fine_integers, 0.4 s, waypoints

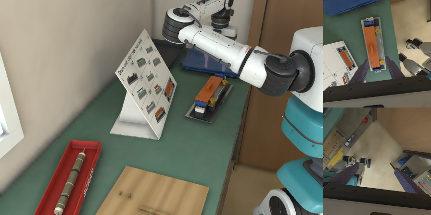R 290 -331 321, 0 0 -100, 0 -100 0, 128. L 471 209 187, 1 0 -100, -66 -75 0, 60. Base. Camera -620 752 782, 80 -24 -55, -28 -96 1
28998,-33124,32094,-31412,26,-1,12800,47066,20915,18720,-29399,11072,-94,5982,0,0,0

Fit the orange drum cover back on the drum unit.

29038,-33128,32076,-31419,25,3,12800,46724,20985,18938,-29359,11060,74,5982,28,-5,-3
